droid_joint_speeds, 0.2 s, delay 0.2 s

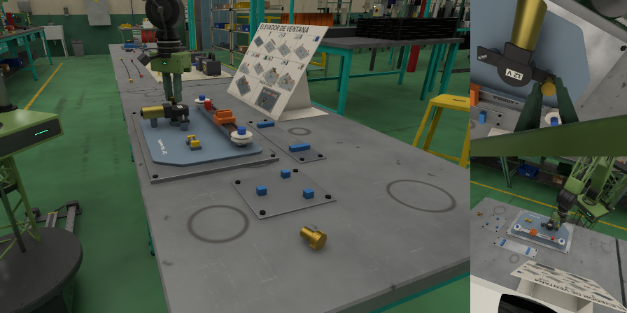R joints -19 28 120 0 33 120, 673 208 66, 0 0 -100, -98 19 0, 23. Torso joints 561. Base. Camera 1150 -559 301, -32 85 -42, 94 35 -1

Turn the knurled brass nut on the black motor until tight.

[0.00, 0.00, 0.00, 0.00, 0.00, 1.52, 1.00, 0.000, 0.000, 0.000, 0.00]
